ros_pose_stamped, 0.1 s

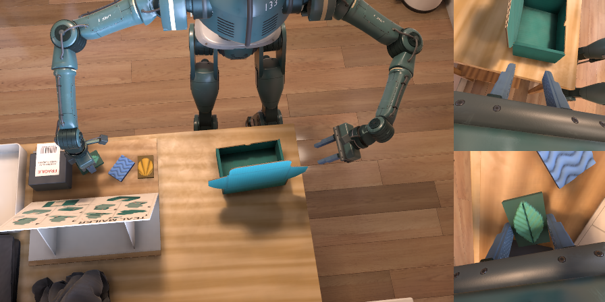R 394 -543 812, 0 1 -100, 88 48 1, 54. L 458 215 918, 3 -71 -70, -100 -5 1, 45. Base. Camera 965 -155 2323, -36 5 -93, 8 100 2
right_pose: {position: {x: 0.3942, y: -0.5434, z: 0.8123}, orientation: {x: -0.510, y: -0.860, z: -0.004, w: 0.001}}
right_gripper: {position: 0.0538}
left_pose: {position: {x: 0.4581, y: 0.2146, z: 0.9180}, orientation: {x: 0.671, y: -0.634, z: 0.278, w: 0.267}}
left_gripper: {position: 0.0452}
base: {forward: 0.0000, left: 0.0000, turn_left: 0.000}

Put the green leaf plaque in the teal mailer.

right_pose: {position: {x: 0.4183, y: -0.5078, z: 0.8478}, orientation: {x: -0.540, y: -0.841, z: -0.004, w: 0.001}}
right_gripper: {position: 0.0488}
left_pose: {position: {x: 0.4576, y: 0.2148, z: 0.9179}, orientation: {x: 0.671, y: -0.634, z: 0.278, w: 0.267}}
base: {forward: -0.0002, left: 0.0000, turn_left: 0.000}
